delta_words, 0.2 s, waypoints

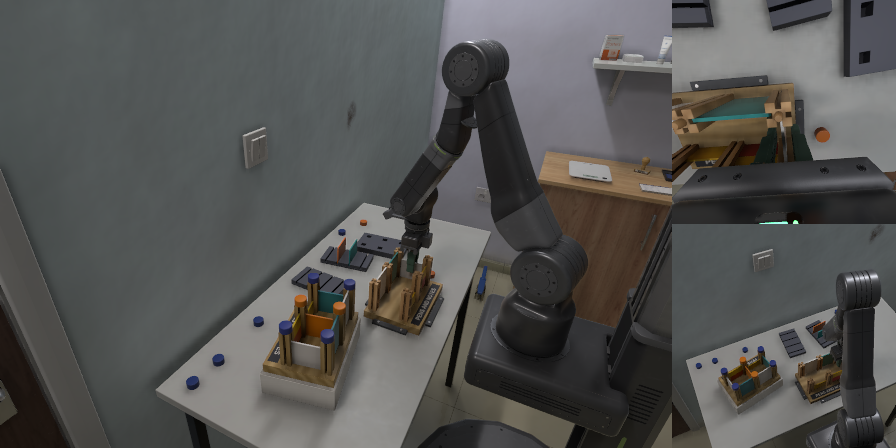R 226 680 1011, 0 100 0, 46 0 89, 20. Base. Camera 747, 0 47 88, 100 -1 0

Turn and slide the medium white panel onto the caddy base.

R up 1 tipaway 0 close 1 B501500500
